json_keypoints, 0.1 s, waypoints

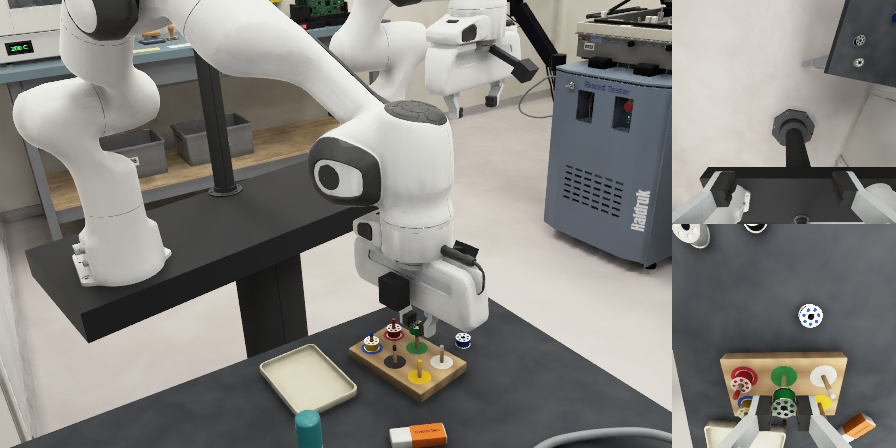R 722 -214 57, 0 0 -100, 100 0 0, 19. L 558 100 256, 0 0 -100, 0 -100 0, 80. Camera 1193 -709 516, -71 56 -42, 64 77 -6
{"right": {"points": [721.3, -213.7, 177.0, 701.8, -213.5, 57.0, 741.3, -213.6, 57.1]}, "left": {"points": [557.6, 99.6, 375.6, 557.6, 49.6, 255.6, 557.6, 149.6, 255.6]}}

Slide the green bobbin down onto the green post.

{"right": {"points": [720.9, -214.1, 160.8, 706.7, -213.7, 40.7, 736.2, -213.9, 40.9]}}
